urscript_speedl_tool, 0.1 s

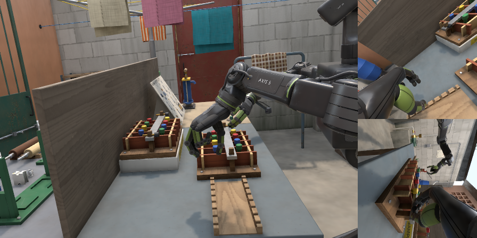R 200 347 1234, -76 64 -11, -4 -21 -98, 11, tips 15 34 125, 24 60 126, 7 60 125, -10 43 56, -22 42 51. L 53 284 760, 1 100 0, 100 -1 -8, 44, tips 15 -17 125, 24 -77 126, 6 -76 125, -10 -40 66, -21 -40 59. Base. Camera 436, -2 24 97, 100 9 0

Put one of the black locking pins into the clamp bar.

speedl(in_tool([-0.014, -0.002, 0.012, 0.00, 0.00, 0.00]), a=5) # right
rq_move(255) # right
set_thumb([0.000, 0.000, 0.000]) # right
set_index([0.000, 0.000, 0.000]) # right
set_middle([0.000, 0.000, 0.000]) # right
set_ring([0.000, 0.000, 0.000]) # right
set_little([0.000, 0.000, 0.000]) # right
speedl(in_tool([0.000, 0.000, 0.000, 0.00, 0.00, 0.00]), a=5) # left
rq_move(137) # left
set_thumb([0.000, 0.000, 0.000]) # left
set_index([0.000, 0.000, 0.000]) # left
set_middle([0.000, 0.000, 0.000]) # left
set_ring([0.000, 0.000, 0.000]) # left
set_little([0.000, 0.000, 0.000]) # left
set_base([0.000, 0.000, 0.00])
